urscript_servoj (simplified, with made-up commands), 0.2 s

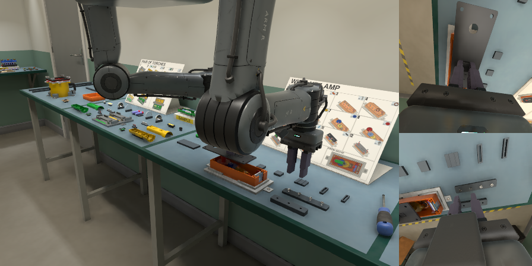R joints -15 1 -4 106 -12 -91 17, 339 -206 882, 0 0 -100, -1 -100 0, 26. L joints -3 1 -35 95 -22 -92 -33, 323 6 883, 0 1 -100, 100 0 0, 15. Torso joints 608. Base. Camera -362 -514 1245, 67 66 -34, 70 -71 0
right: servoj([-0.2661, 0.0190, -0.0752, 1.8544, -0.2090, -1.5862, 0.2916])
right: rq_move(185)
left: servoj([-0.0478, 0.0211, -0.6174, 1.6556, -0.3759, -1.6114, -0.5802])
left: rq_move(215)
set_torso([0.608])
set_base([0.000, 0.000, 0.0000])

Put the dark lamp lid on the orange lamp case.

left: servoj([-0.0090, -0.0033, -0.7126, 1.6005, -0.3401, -1.5947, -0.5122])
left: rq_move(255)
